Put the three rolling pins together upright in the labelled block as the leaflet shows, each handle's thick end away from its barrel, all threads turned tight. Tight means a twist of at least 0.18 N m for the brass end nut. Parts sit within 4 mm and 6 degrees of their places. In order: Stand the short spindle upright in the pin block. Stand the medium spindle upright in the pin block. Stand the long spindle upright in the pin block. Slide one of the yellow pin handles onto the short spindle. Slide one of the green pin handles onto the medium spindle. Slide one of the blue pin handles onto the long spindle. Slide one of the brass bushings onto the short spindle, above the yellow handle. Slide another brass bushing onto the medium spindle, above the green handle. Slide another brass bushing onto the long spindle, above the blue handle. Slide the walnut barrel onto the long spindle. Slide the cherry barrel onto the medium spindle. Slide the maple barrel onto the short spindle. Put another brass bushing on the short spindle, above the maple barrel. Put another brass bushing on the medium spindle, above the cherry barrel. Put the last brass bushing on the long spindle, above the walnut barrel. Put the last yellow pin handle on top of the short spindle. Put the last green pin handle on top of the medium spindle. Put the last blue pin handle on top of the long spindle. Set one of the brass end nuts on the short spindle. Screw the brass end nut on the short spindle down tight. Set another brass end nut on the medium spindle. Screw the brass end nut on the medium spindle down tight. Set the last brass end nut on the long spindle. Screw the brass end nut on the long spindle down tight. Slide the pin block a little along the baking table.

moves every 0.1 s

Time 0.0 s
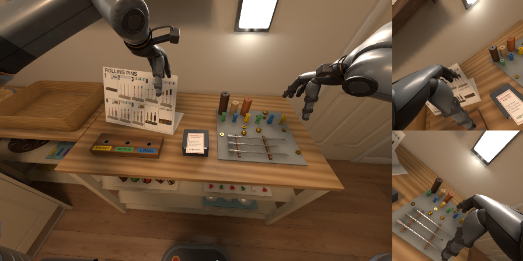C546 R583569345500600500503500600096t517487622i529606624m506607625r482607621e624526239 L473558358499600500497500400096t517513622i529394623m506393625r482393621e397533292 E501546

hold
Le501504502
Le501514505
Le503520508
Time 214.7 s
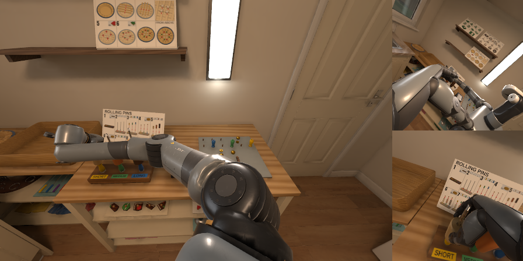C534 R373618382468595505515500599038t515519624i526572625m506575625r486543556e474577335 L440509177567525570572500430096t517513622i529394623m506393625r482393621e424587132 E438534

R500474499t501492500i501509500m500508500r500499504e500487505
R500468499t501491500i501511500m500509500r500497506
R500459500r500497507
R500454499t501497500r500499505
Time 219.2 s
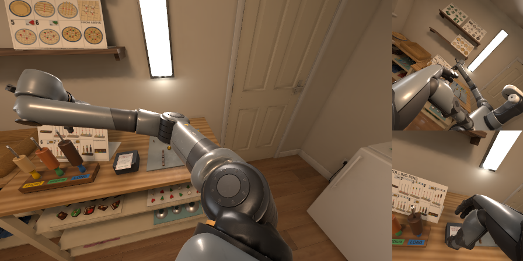C534 R387573369468595504515500599058t517509624i527584625m506584625r487540567e484562344 L440509178567525570572500431096t517513622i529394623m506393625r482393621e424587132 E438534

B500500435
B500500431
R500500501500501500500 B500500426
B500500423
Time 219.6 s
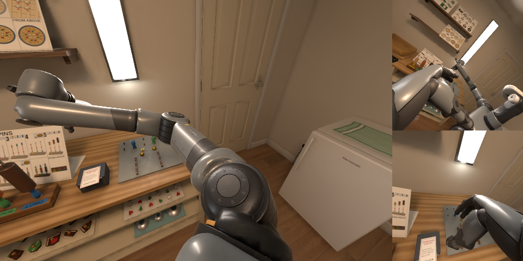C534 R387573370468595505516500599058t517509624i527584625m506584625r487540567e483562344 L440509178567525570572500431096t517513622i529394623m506393625r482393621e424587132 E438534

R501500500 L500500501 B500500420
B500500418
B500500417
B500500417
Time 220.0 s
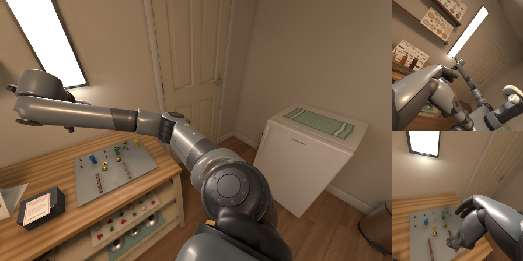C534 R387573370468595505516501599058t517509624i527584625m506584625r487540567e483562344 L439509178567525570572500430096t517513622i529394623m506393625r482393621e424587132 E438534

B499500417
B499500417
B500500418
B500500421
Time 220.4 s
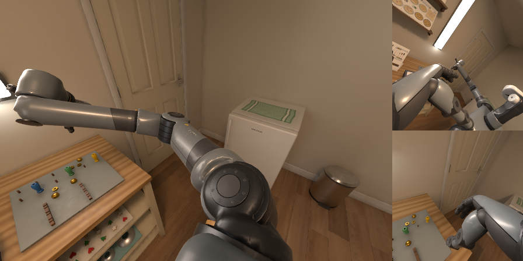C534 R387573370468595505516501599058t517509624i527584625m506584625r487540567e483562344 L439509178567525570572500430096t517513622i529394623m506393625r482393621e424587132 E438534

B500500424
B500500427
B500500431
B500500435
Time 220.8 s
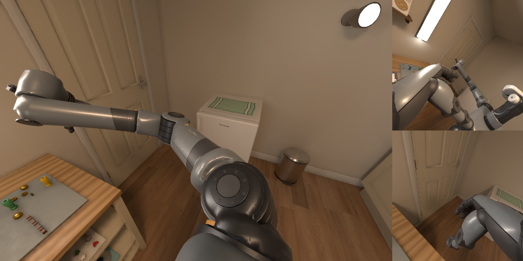C534 R387573370468595505516501599058t517509624i527584625m506584625r487540567e483562344 L439509178567525570572500430096t517513622i529394623m506393625r482393621e424587132 E438534

B500500441
B500500447
R499499499 B500500453
B500500460
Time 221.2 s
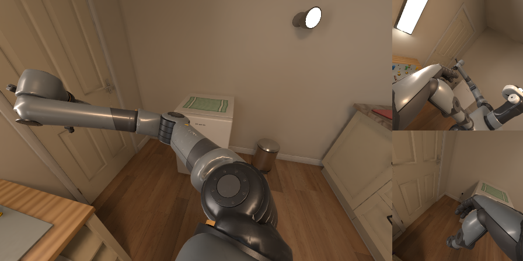C534 R387573370468595505516501599058t517509624i527584625m506584625r487540567e483562344 L439509178567525570572500430096t517513622i529394623m506393625r482393621e424587132 E438534

B500500466
R500500499 L501500498 B500500473
R500500499 B500500480
R499500498500499500500 B500500488
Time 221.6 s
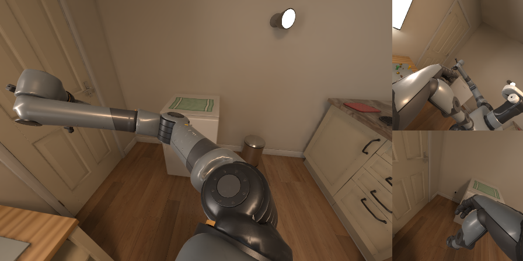C534 R387573369468595505516501599058t517509624i527584625m506584625r487540567e483562344 L440509177567525570572500430096t517513622i529394623m506393625r482393621e424587132 E438534

B500500495
B501500503
B504500510
B509500519
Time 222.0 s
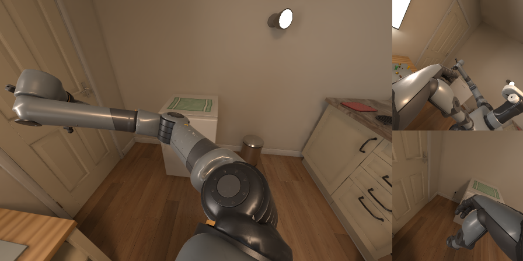C534 R386573369468595504515501599058t517509624i527584625m506584625r487540567e482562344 L440509177567525570572500430096t517513622i529394623m506393625r482393621e423587132 E438534

B513500527
R497501500 L498500500 B516501535
R497501499 B520501542
B523501548
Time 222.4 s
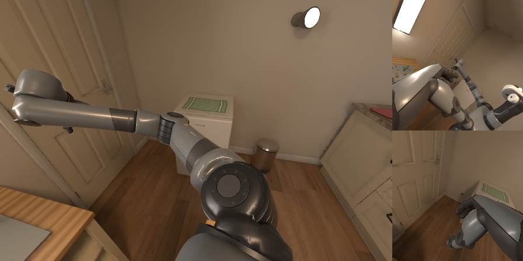C534 R386573369468595504515501599058t517509624i527584625m506584625r487540567e482562344 L440509177567525570572500431096t517513622i529394623m506393625r482393621e424587132 E438534

B526501553
R499500500 B529502559
B531502564
R498500499 B533502568
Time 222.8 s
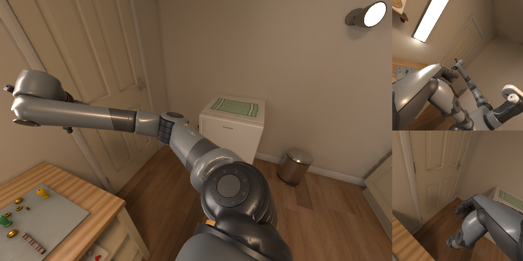C534 R386573369468595504515501599058t517509624i527584625m506584625r487540567e482562343 L440509177567525570572500431096t517513622i529394623m506393625r482393621e424587132 E438534

B536503572
L500500498 B538503577
B538503578
R499500499 B539503578
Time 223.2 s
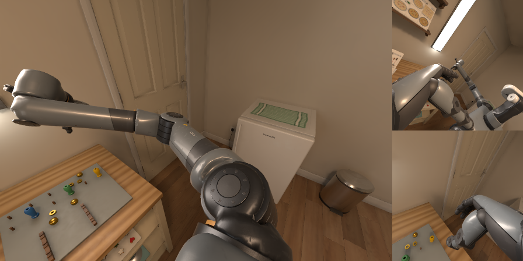C534 R386573369468595504515501599058t517509624i527584625m506584625r487540567e482562344 L440509177567525570572500431096t517513622i529394623m506393625r482393621e424587132 E438534

B540503580
B541504581
B540504581
B539503579
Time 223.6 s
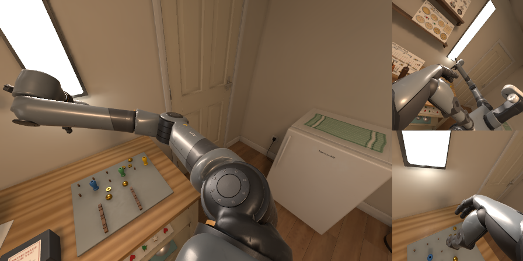C534 R386573369468595504515501599058t517509624i527584625m506584625r487540567e482562343 L440509177567525570572500431096t517513622i529394623m506393625r482393621e424587132 E438534

B539503577
B539503577
B536503574
B535503570
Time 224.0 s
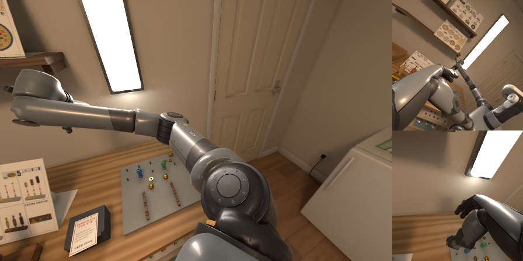C534 R386573369468595504515501599058t517509624i527584625m506584625r487540567e482562343 L440509177567525570572500431096t517513622i529394623m506393625r482393621e424587132 E438534

B532503564
L501500499 B530503559
B527502554
R502499500 B524502547
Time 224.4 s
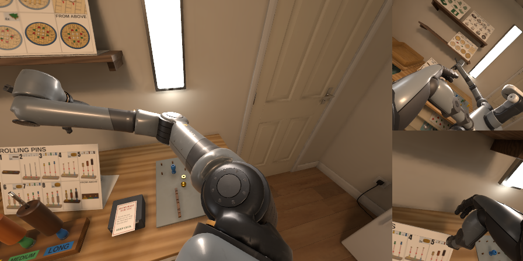C534 R386573369468595504515501599058t517509624i527584625m506584625r487540567e482562344 L440509177567525570572500431096t517513622i529394623m506393625r482393621e424587132 E438534

B521502541
B518502536
L501500500 B515501528
R501500500 B511501521
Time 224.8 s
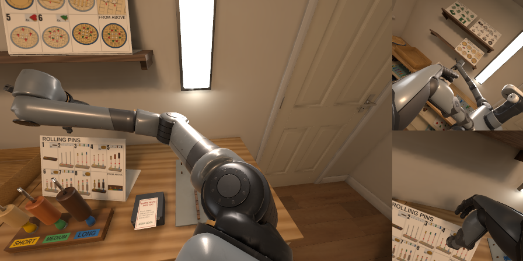C534 R386573369468595504515500599058t517509624i527584625m506584625r487540567e483562344 L440509177567525570572500431096t517513622i529394623m506393625r482393621e424587132 E438534

R502500501e502496502 B507501515
R503500502e503497502 L502499501 B503501509
hold
hold
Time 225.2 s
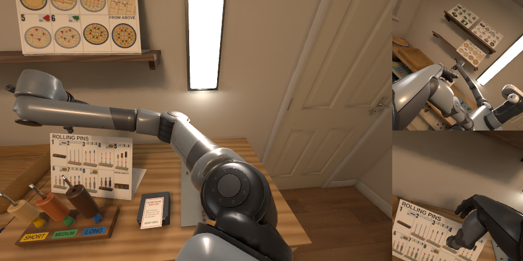C534 R386573369468595504515501599058t517509624i527584625m506584625r487540567e483562344 L440509177567525570572500430096t517513622i529394623m506393625r482393621e424587132 E438534

hold
hold
hold
hold
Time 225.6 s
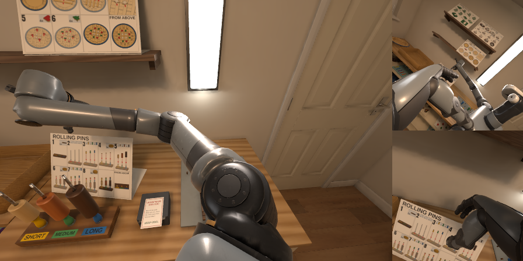C534 R386573369468595504515501599058t517509624i527584625m506584625r487540567e483562344 L440509177567525570572500431096t517513622i529394623m506393625r482393621e424587132 E438534

R501499500
hold
hold
B500500500
L500501500
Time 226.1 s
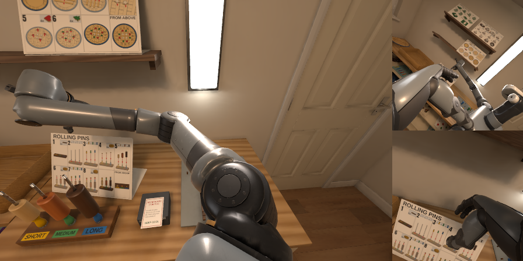C534 R386573369468595504515501599058t517509624i527584625m506584625r487540567e483562344 L440509177567525570572500431096t517513622i529394623m506393625r482393621e424587132 E438534

R500499500e499502500 L500504500e500504500
Re498504499 L500508500e500508500
Re497506499 L500512500e500512500
R500499500e497507499 L500514500e500514500
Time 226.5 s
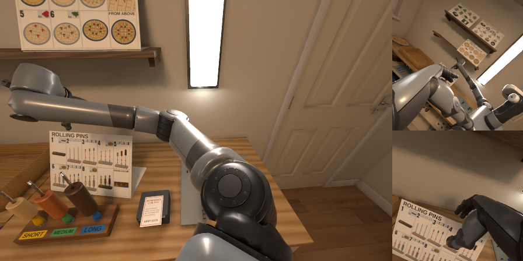C534 R386569369468595504515501599058t517509624i527584625m506584625r487540567e482559344 L440509177567525570572500431096t517513622i529394623m506393625r482393621e424586132 E438534

Re496509498 L500517500e500517500
Re495509498 L500518500e500518500
Re496509498 L500519500e500519500
Re495509498 L500519500e500519500
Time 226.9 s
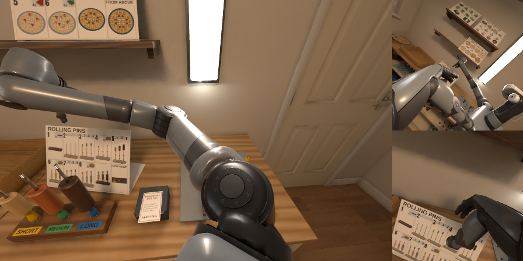C534 R386561369468595504515501599058t517509624i527584625m506584625r487540567e481555343 L440510177567525570572500431096t517513622i529394623m506393625r482393621e424586133 E438534

Re495509497 L501518500e500518499
Re495509497 L501516500e499516499
R500500500e496508497 L500514500e499514499
R500500500e497505498 L500512500e500512500
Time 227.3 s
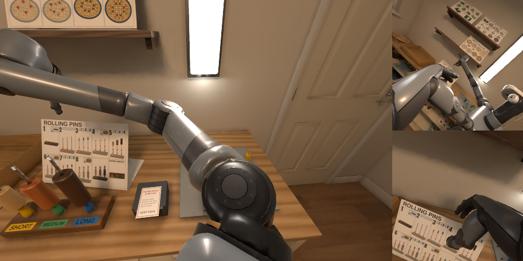C534 R386553369468595504515501599058t517509624i527584625m506584625r487540567e479551342 L440509177567525570572500431096t517513622i529394623m506393625r482393621e424586132 E438534

R500501500e499504499 L500508500e500509500
L500505500
hold
hold
hold
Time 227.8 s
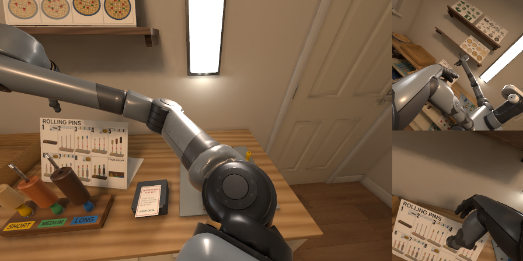C534 R386552369468595504515501599058t517509624i527584625m506584625r487540567e478550342 L440509177567525570572500431096t517513622i529394623m506393625r482393621e424587132 E438534

hold
E502500
E516507
E537517
E551524
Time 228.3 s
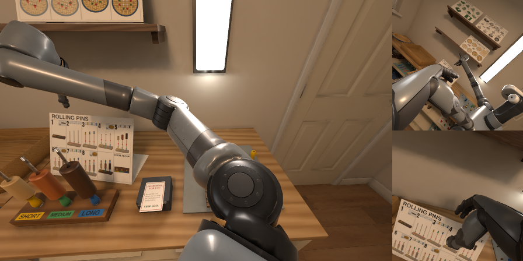C536 R395551376468595506521501598058t517509624i527584625m506584625r487540567e485550343 L437508181571525566568500426096t517513622i529394623m506393625r482393621e418586137 E441535

E546522
hold
hold
hold
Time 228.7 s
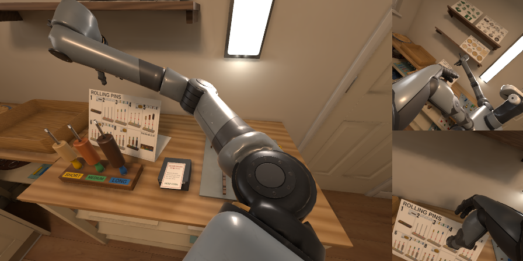C540 R419549391469595511536501593058t517509624i527584625m506584625r487540567e503548345 L430507192581525554555500417096t517513622i529394623m506393625r482393621e405585152 E450540

hold
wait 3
Ri500501500m500499500
Rt500495501i501507501m500488496
Rt500487501i501514501m500470481
